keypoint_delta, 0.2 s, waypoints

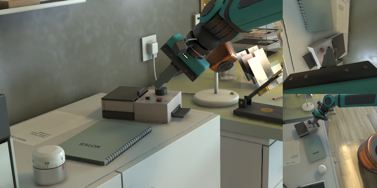R 29 305 1125, -66 71 26, -66 -71 26, 0. Camera 404, -1 28 96, 100 5 0

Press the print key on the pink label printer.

R500520500500500500500500500
